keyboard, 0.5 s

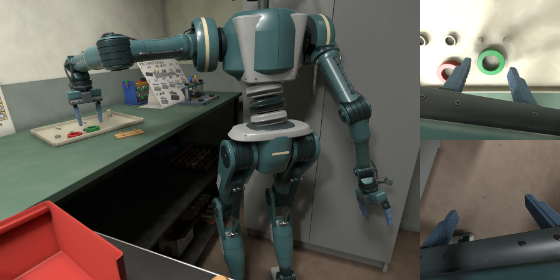R 662 687 856, 26 94 -23, 23 -29 -93, 110. L -473 228 915, 0 100 1, 80 0 59, 61. Base. Camera 1181, -2 34 94, 100 5 0

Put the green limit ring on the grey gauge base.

L> f17 w1
